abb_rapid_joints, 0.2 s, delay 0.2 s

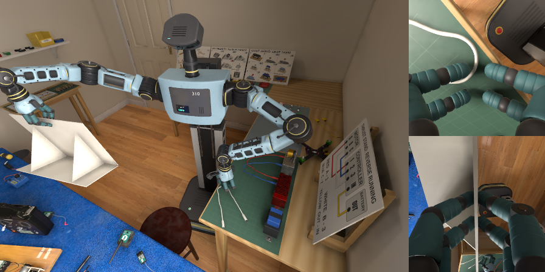R joints 150 63 -141 62 -74 115 -10, 405 -550 391, -17 0 -99, -99 0 17, 0, tips 19 -6 130, 19 6 130, -19 6 130, -19 -6 130. L joints 80 58 -126 135 52 -64 126, 265 188 -3, 0 0 -100, -79 -61 0, 14, tips 19 15 109, 19 -15 109, -19 -15 109, -19 15 109. Torso joints 721. Base. Camera 853 318 800, -74 -27 -62, -28 96 -8
T_ROB_R: MoveAbsJ [150.2,63.2,-140.9,62.4,-73.9,115.3,-10.2], vmax, fine, tool0;
T_ROB_R: g_MoveTo 0.0;
T_ROB_R: Set_thumb [18.6,-6.1,130.1];
T_ROB_R: Set_index [18.6,5.8,129.9];
T_ROB_R: Set_middle [-18.6,5.8,129.9];
T_ROB_R: Set_ring [-18.6,-6.0,129.9];
T_ROB_L: MoveAbsJ [80.3,57.9,-126.2,135.0,51.9,-64.2,125.6], vmax, fine, tool0;
T_ROB_L: g_MoveTo 14.2;
T_ROB_L: Set_thumb [18.6,15.4,109.1];
T_ROB_L: Set_index [18.6,-14.9,109.0];
T_ROB_L: Set_middle [-18.6,-14.7,109.4];
T_ROB_L: Set_ring [-18.6,14.7,109.0];
Set_torso [720.9];
Set_base [0.0,0.0,0.0];

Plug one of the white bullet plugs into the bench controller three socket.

T_ROB_R: MoveAbsJ [150.3,63.2,-140.9,62.4,-73.9,115.4,-10.2], vmax, fine, tool0;
T_ROB_R: Set_thumb [18.6,20.4,113.7];
T_ROB_R: Set_index [18.6,-34.7,90.4];
T_ROB_R: Set_middle [-18.6,-35.7,87.4];
T_ROB_R: Set_ring [-18.6,34.1,93.8];
T_ROB_L: MoveAbsJ [82.9,58.6,-124.6,137.2,55.5,-66.5,124.1], vmax, fine, tool0;
T_ROB_L: g_MoveTo 15.6;
T_ROB_L: Set_thumb [18.6,15.7,108.7];
T_ROB_L: Set_index [18.6,-16.0,108.9];
T_ROB_L: Set_middle [-18.6,-15.4,109.2];
T_ROB_L: Set_ring [-18.6,15.9,108.9];
Set_base [0.2,-0.1,0.0];
